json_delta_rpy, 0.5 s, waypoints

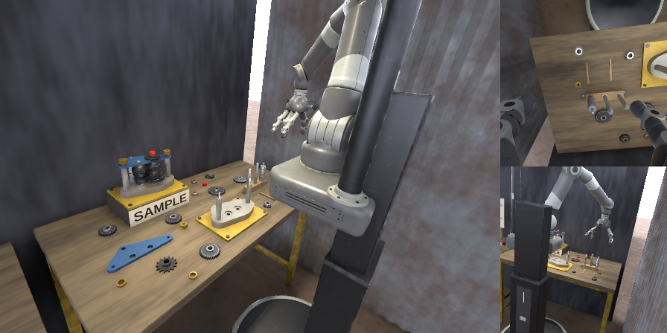R 360 -349 347, 0 0 -100, 14 99 0, 132, tips 0 -79 176, 30 124 157, 0 76 178, -30 124 157. Base. Camera -159 665 589, 56 -74 -37, -77 -63 9

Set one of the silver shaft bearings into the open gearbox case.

{"arm": {"position": {"x": 59.0, "y": 73.1, "z": -46.6}, "rotation": {"roll": 0.0, "pitch": -0.1, "yaw": -15.8}, "grip": 0.65, "thumb": {"thumb_x": 0.0, "thumb_y": 13.5, "thumb_z": 0.1}, "index": {"index_x": 0.0, "index_y": -0.4, "index_z": 0.6}, "middle": {"middle_x": 0.0, "middle_y": -22.5, "middle_z": -0.2}, "ring": {"ring_x": 0.0, "ring_y": -0.4, "ring_z": 0.6}}}
